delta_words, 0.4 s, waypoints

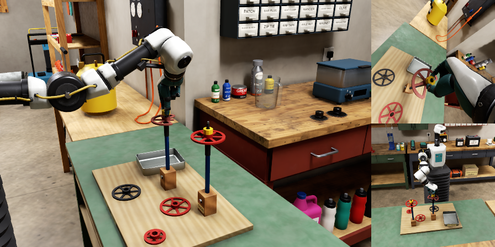R -69 343 1037, 0 100 0, -28 0 96, 11, tips 16 28 124, 16 65 125, 7 44 63, -10 43 56, -22 42 51. Base. Camera 650, 0 35 94, 100 1 0

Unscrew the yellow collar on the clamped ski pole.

R up 2 cw 13 open 7t500495500i500505500m500500500r500500500l501499501 B500500500
